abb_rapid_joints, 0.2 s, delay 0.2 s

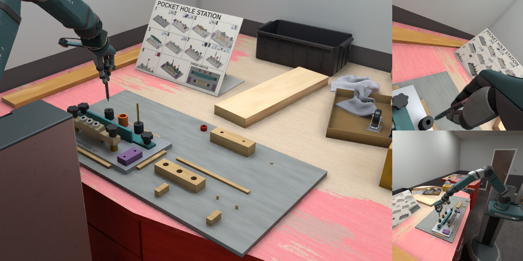R joints 67 37 91 15 0, 329 -592 172, 0 0 -100, 39 -92 0, 0, tips 15 37 124, 16 57 125, 7 45 63. Torso joints 753. Base. Camera -736 309 779, 53 -68 -50, -78 -62 1
MoveAbsJ [67.0,36.5,91.1,15.2,0.3], vmax, fine, tool0;
g_MoveTo 0.0;
Set_thumb [15.2,37.2,123.8];
Set_index [16.1,56.7,125.4];
Set_middle [6.8,45.1,62.7];
Set_torso [752.6];
Set_base [0.0,0.0,0.0];

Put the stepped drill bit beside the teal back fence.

MoveAbsJ [67.0,38.5,92.2,11.5,1.5], vmax, fine, tool0;
Set_thumb [16.2,47.0,120.6];
Set_index [17.3,45.9,121.5];
Set_middle [6.8,45.1,62.5];
Set_base [0.1,0.0,0.0];
